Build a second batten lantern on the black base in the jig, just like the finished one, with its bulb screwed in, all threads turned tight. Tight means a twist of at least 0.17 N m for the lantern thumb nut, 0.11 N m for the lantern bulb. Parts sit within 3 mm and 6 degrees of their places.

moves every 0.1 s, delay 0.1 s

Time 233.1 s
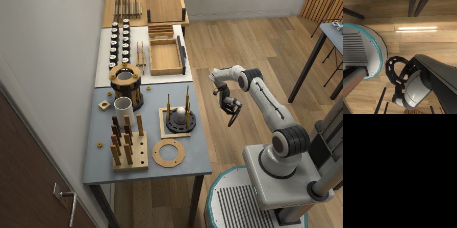C551 R612840528581530450475595517013t525542654i525590657m509564589r486561579l469560572e594723482

R500480499e500481500
R500478499e500480500
R500477499e500479500
R500479499e500481500
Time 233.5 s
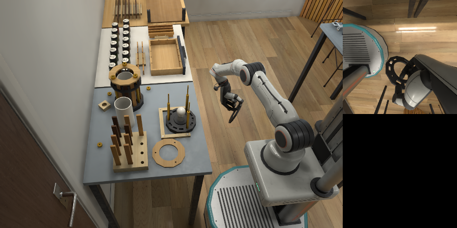C551 R611830528581530450475595517013t525542654i525590657m509564589r486561579l469560572e594713482

R500484499e499487501
Re500493500
R500497499
R500499499
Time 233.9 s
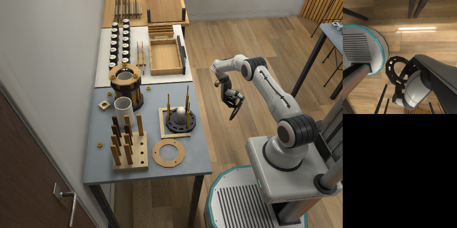C551 R611824528581530450475595517013t525542654i525590657m509564589r486561579l469560572e594706482

hold
hold
R499496499
R498493499500499500500
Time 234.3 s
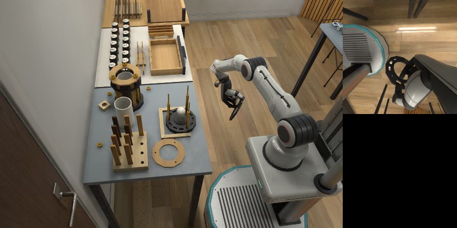C551 R611824528581530450475595517013t525542654i525590657m509564589r486561579l469560572e594707482

R497489498500498500500
R496486497500498500500
R494482497500497500500
R493479497500497500500
